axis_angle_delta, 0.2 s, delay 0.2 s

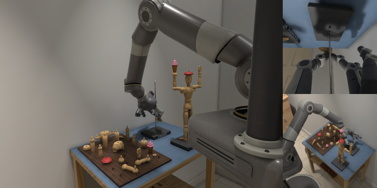R 705 -13 119, 29 -63 -72, 93 36 6, 1, tips 0 -14 175, 30 94 176, 0 11 178, -30 95 176. Camera -278 472 454, 91 -36 -19, -37 -93 -3

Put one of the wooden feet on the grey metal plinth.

position: -0.1 0.1 -4.0; rotation: 0.72 -0.35 0.60 0.4; gripper: 0.0; thumb: 0.0 0.8 -0.3; index: 0.0 0.0 0.0; middle: 0.0 -1.3 -0.6; ring: 0.0 0.1 0.0
